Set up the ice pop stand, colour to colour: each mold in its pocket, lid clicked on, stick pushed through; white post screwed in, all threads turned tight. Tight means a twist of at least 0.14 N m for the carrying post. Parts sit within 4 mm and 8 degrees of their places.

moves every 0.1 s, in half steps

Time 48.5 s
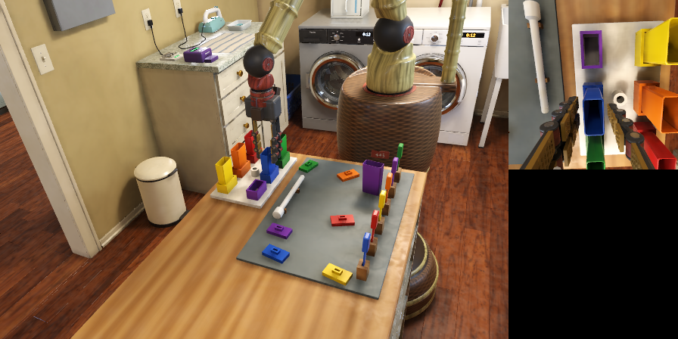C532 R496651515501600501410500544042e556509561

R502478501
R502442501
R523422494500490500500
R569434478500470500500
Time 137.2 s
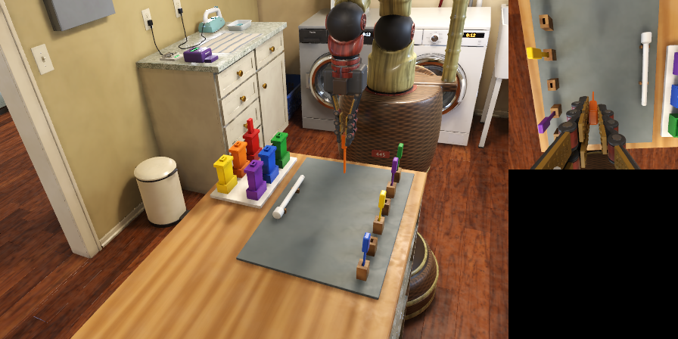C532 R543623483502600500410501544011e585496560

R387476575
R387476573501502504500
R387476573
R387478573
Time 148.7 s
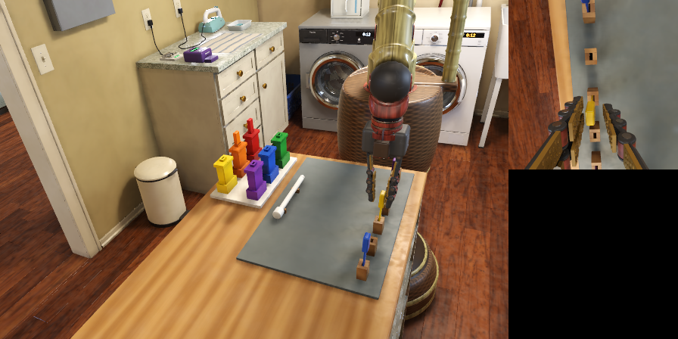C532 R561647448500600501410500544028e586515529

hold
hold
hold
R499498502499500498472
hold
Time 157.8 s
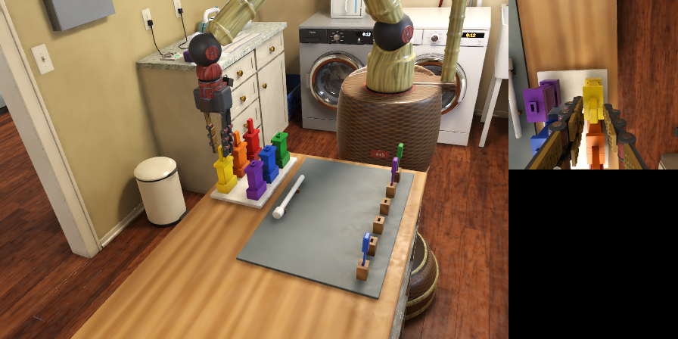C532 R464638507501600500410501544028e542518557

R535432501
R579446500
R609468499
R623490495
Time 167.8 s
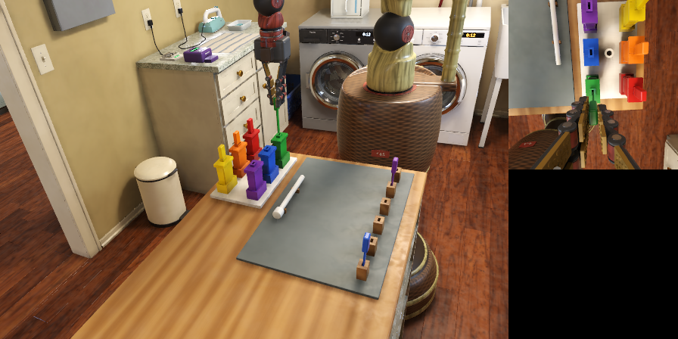C532 R506618536501600500410501544011e580491583

hold
R502498499
R504500499
R504502501
R502504501
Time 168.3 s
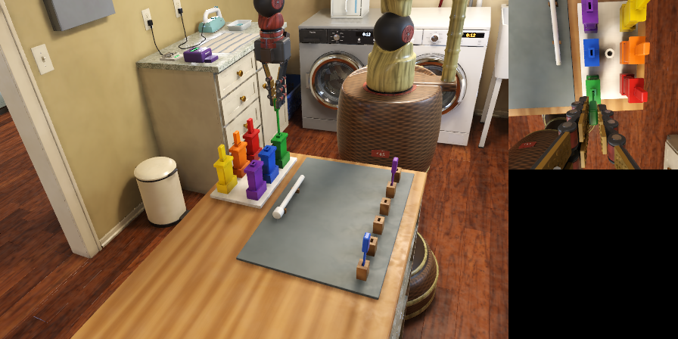C532 R506618535501600500410501544011e580491582

R502504501
R502504501
hold
hold
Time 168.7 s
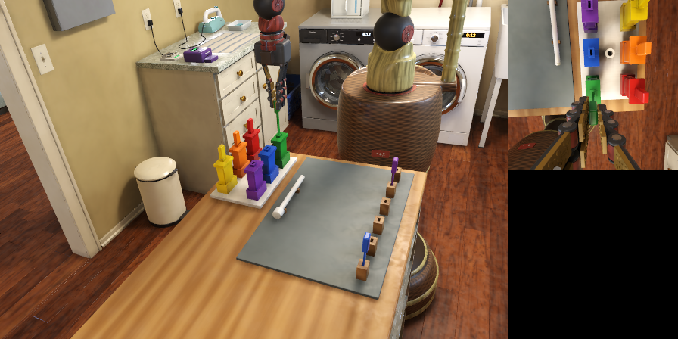C532 R506620536501600500410501544011e579491582

hold
R502510501
R502526501
R505546503
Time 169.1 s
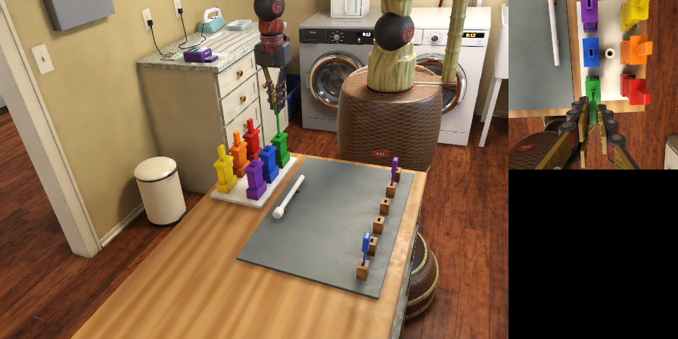C532 R506621536501600500410501544011e578492582

R505568503
R504574501
R502570501
R505560503
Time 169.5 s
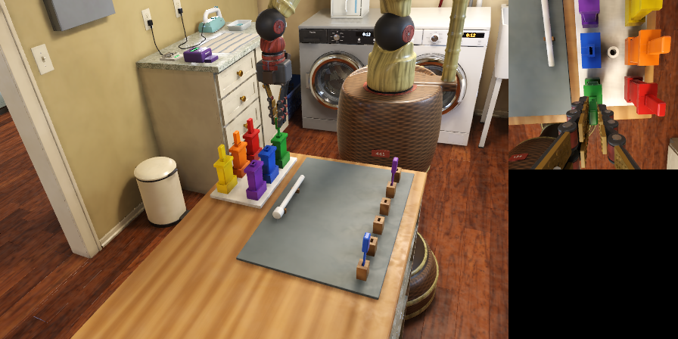C532 R506635535501600500410500544011e572496578

R505548505
R505534505
R505524505
hold
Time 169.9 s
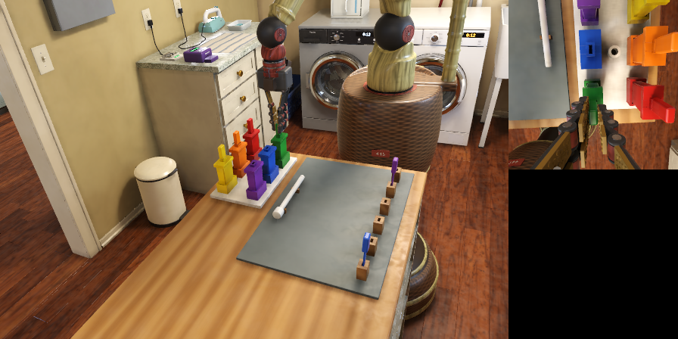C532 R506639536500600500410500544011e570497576

hold
R505508503
R502502501
R502500501
hold
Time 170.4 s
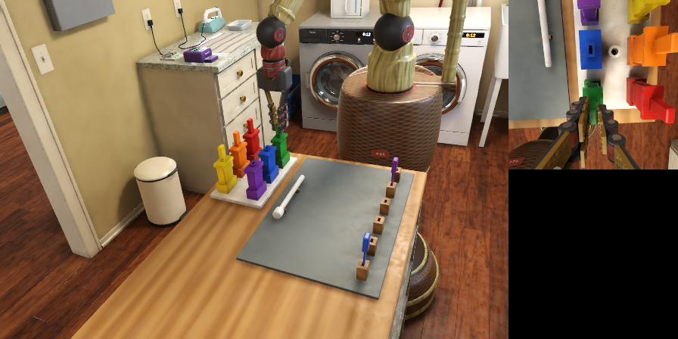C532 R506639535501600500410500544011e570497576

hold
R502496501
hold
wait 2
R503496503500500500517
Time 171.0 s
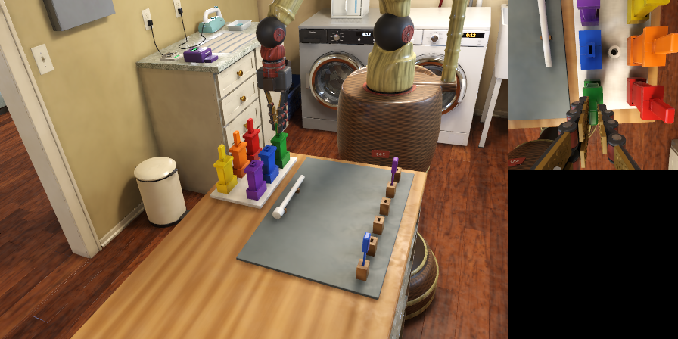C532 R506638535501600500410501544011e570497577

hold
hold
hold
hold
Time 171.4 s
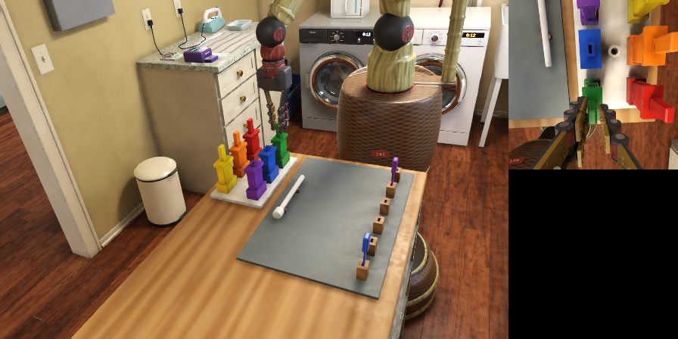C532 R506638536501600500410501544021e570497577

hold
hold
R504472501
R504438501
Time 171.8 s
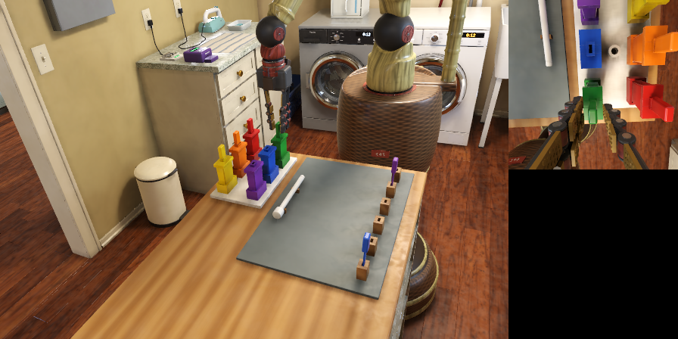C532 R506638536501600500410501544028e571497577

R515430469
R528448426
R536474391
R537494379
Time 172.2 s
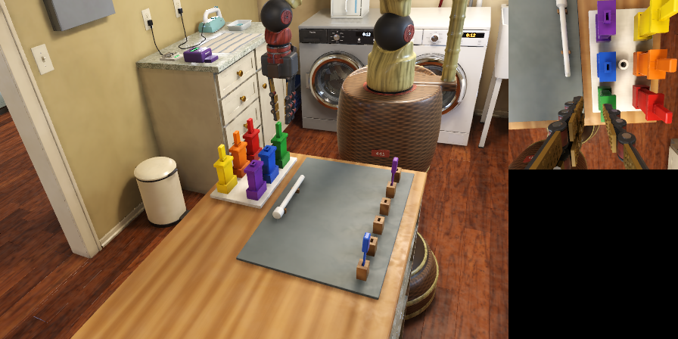C532 R510626522500600500410500544028e576494575

R539504378
R541506380
R543504379
R541504380
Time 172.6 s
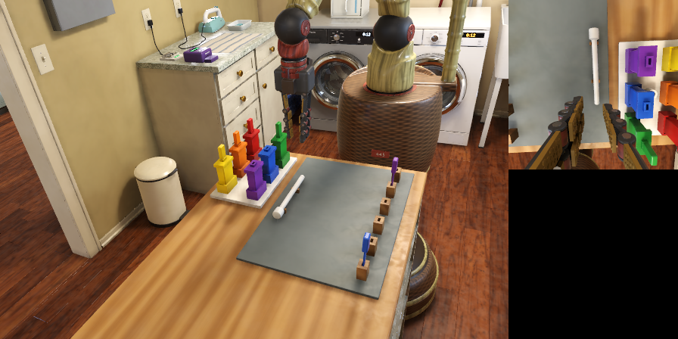C532 R518627495501600502410500545028e575499561

R541504378
R541506378
R541506378
R539506380
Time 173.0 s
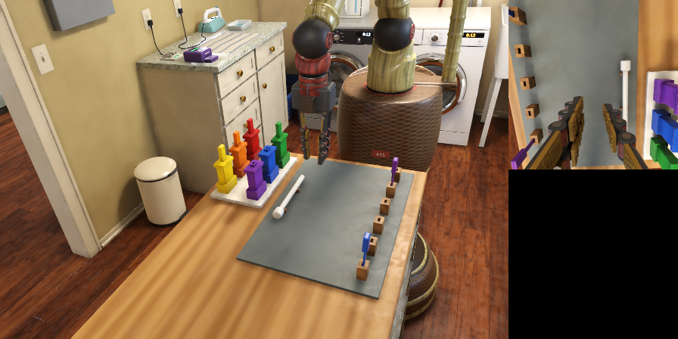C532 R527629468500600502410500545028e574506545

R539504380
R539504380
R539506380
R539506380
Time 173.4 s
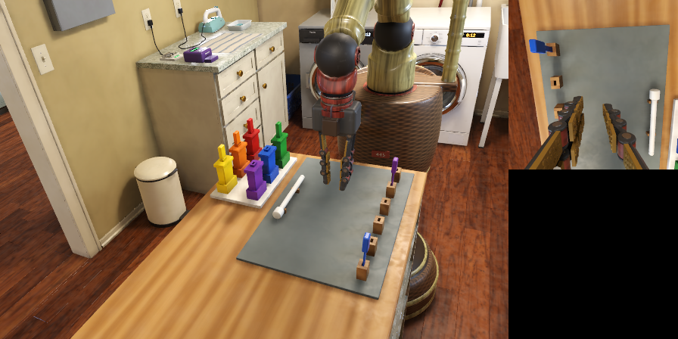C532 R534630444501600502410500544028e575517528

R539506380
R538510383
R529520406
R519530437
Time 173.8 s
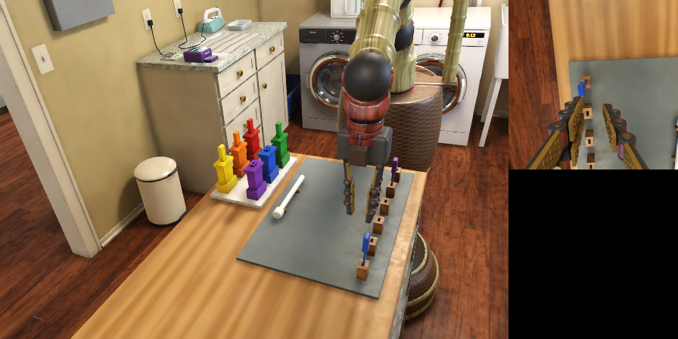C532 R543634416500600502410500544028e576534511

R508522469
R500506494
hold
hold
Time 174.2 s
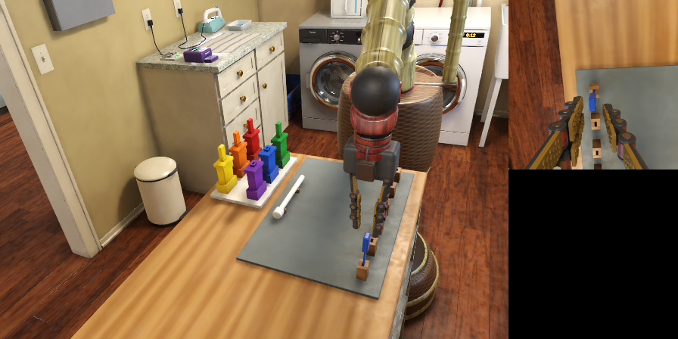C532 R545637412500600501410500544028e577538509

hold
hold
hold
R495498503
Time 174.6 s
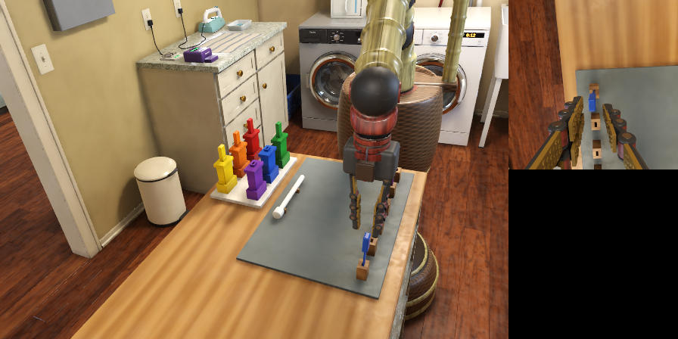C532 R544637411501600501410500544028e577539508

hold
hold
hold
R499514502500498500500
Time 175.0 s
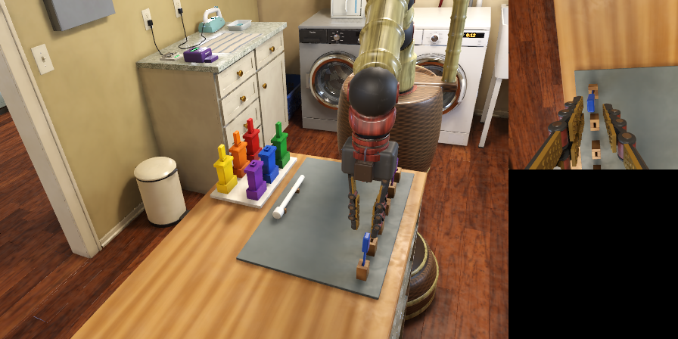C532 R544637412501600501410500544028e576539508

R499532502
R499540504
R499534502
R499524504
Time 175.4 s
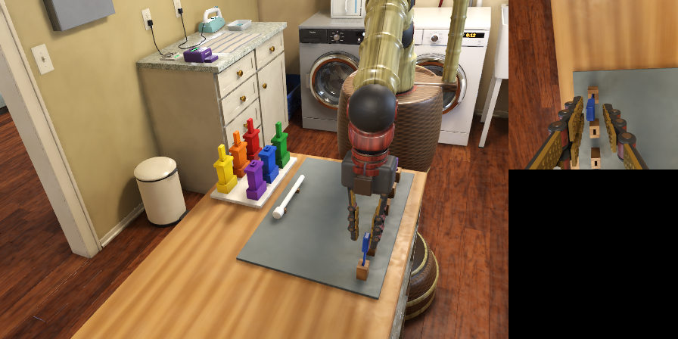C532 R544645411501600501410500544028e576542507

R499514504
R499504504
hold
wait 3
R501494504
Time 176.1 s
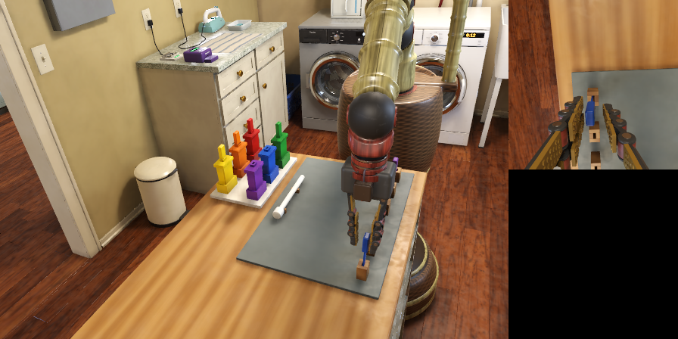C532 R544648412501600501410500544028e576543506

R502494506
hold
hold
hold
R499496502500500500472
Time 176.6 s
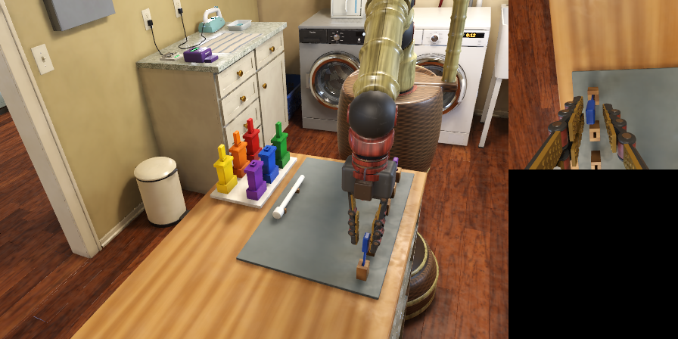C532 R544648412500600501410500544028e576543507

hold
hold
hold
hold
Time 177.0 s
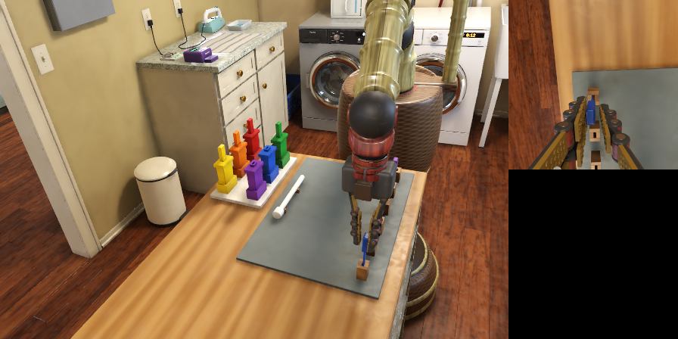C532 R544647412500600501410500544014e576543507

hold
hold
hold
R499476504
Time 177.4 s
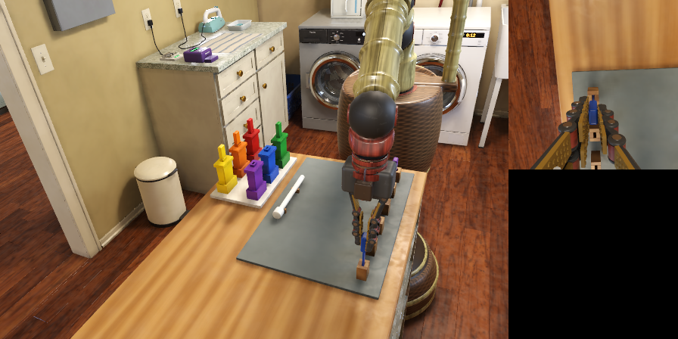C532 R544647412500600501410500544011e576543507

R499438504
R491410521
R477406554
R462426586
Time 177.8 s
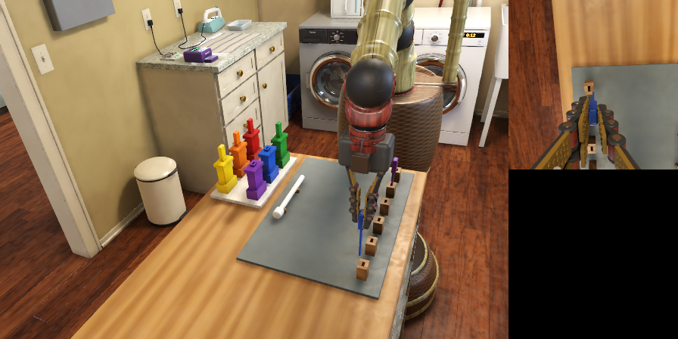C532 R542632417500600500410500544011e576532513

R452450608
R444472618
R442480618
R444482618
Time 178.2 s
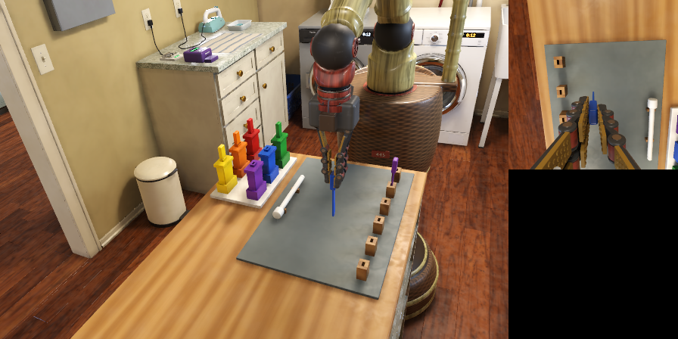C532 R530624441501600500410501544011e573516530

R444482620
R445480622502502499500
R445478622
R444480620
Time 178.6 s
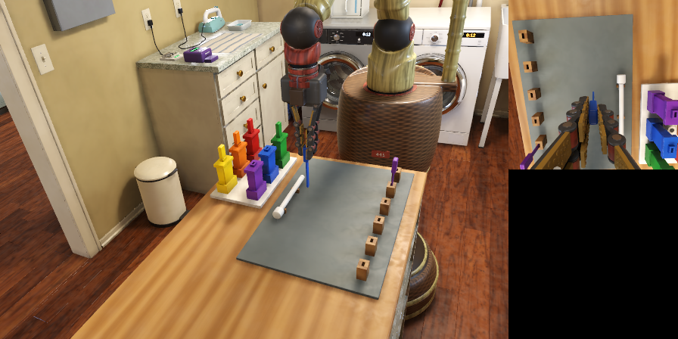C532 R520621463501600499410501544011e571505547

R444480620502500501500
R444482620
R444480620
R444480620
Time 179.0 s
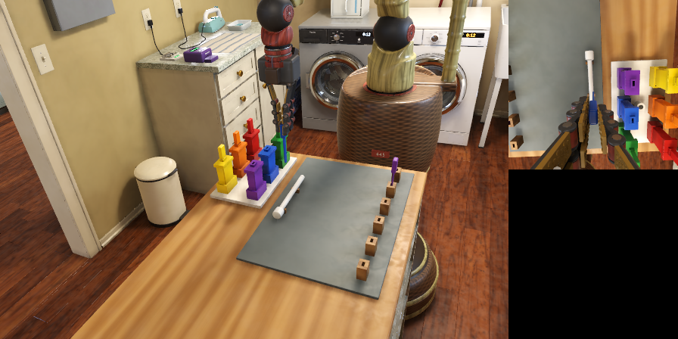C532 R508617489501600499410501544011e571499562

R446482617
R454494603
R466512575
R480518542
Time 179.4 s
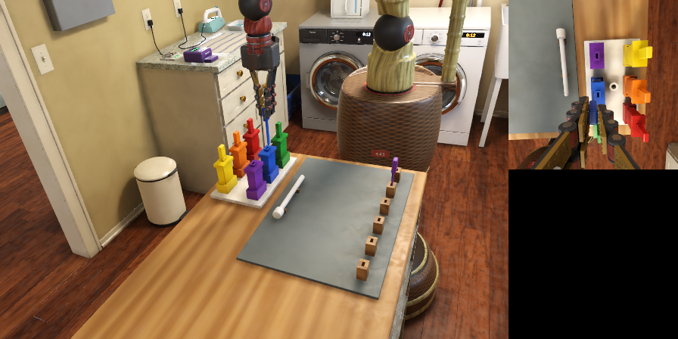C532 R497616514501600499410501545011e570496571

R493510514
R501500502
hold
hold
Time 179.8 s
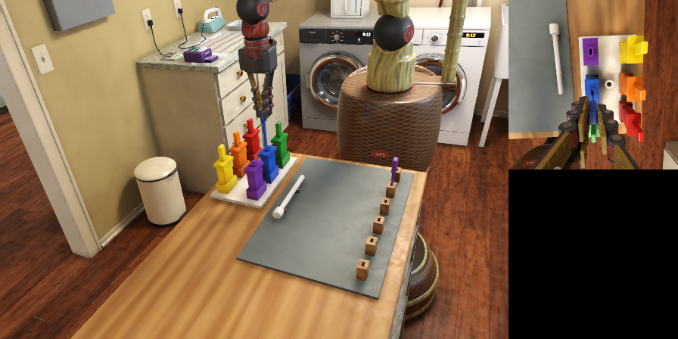C532 R495618516501600500410500544011e569497571

hold
hold
R504498501
hold
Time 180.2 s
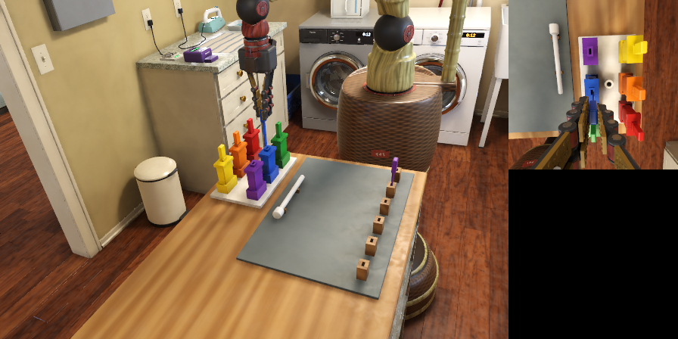C532 R495618516501600500410501544011e569497571

hold
R504496501
hold
hold
R502498499
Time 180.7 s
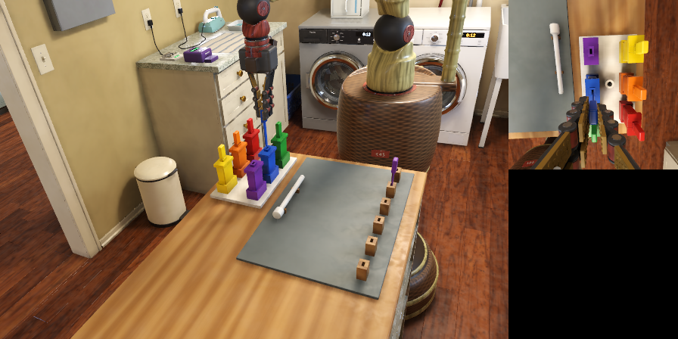C532 R496618516501600500410501544011e569497571

R504502499
R504502499
R502502501
R502502501
